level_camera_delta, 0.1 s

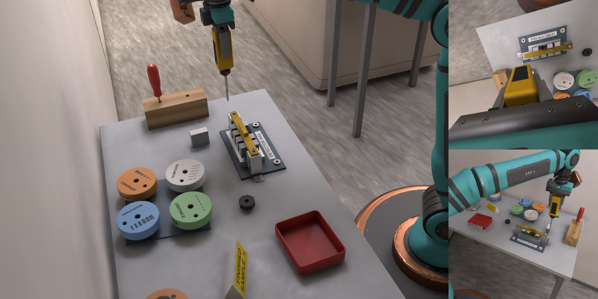R -53 561 1092, 1 100 1, 27 0 -96, 42. Camera 1672, -6 63 77, 100 9 0

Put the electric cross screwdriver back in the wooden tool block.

R447501543500500500490
